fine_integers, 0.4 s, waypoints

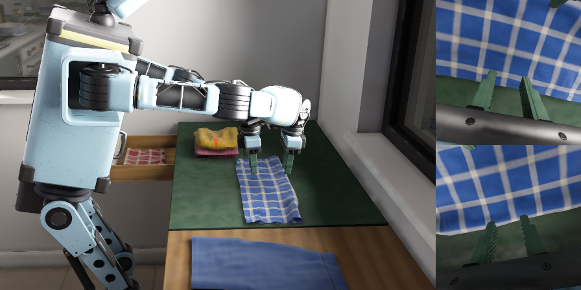R 606 -149 877, -8 2 -100, 24 97 0, 34. L 501 -118 878, 9 -2 -100, -23 -97 0, 34. Base. Camera 6 -1441 1533, 25 89 -38, 96 -27 0
60568,-14895,87655,-3674,-30390,-192,3390,50098,-11822,87759,31058,-3591,1422,3433,0,0,0

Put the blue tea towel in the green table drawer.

60733,-14568,81542,-3614,-30403,-173,3390,50529,-12097,81561,31054,-3464,1391,3434,2,-7,-1
